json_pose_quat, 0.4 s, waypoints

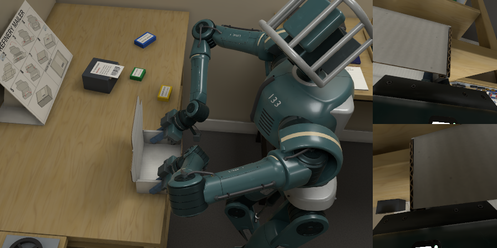R 468 -105 889, 70 -1 -71, -4 100 -4, 10. L 443 110 886, 62 1 -79, -3 100 0, 9. Base. Camera 319 939 2050, 2 -70 -72, -100 -7 3
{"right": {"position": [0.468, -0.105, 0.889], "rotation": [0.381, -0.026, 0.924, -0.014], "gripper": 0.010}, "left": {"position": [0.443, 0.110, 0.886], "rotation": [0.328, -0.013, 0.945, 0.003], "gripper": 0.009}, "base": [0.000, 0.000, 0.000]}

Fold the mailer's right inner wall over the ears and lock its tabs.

{"right": {"position": [0.475, -0.118, 0.889], "rotation": [0.382, -0.025, 0.924, -0.018], "gripper": 0.008}, "left": {"position": [0.448, 0.097, 0.887], "rotation": [0.325, -0.011, 0.946, -0.003], "gripper": 0.007}, "base": [0.000, 0.000, 0.001]}
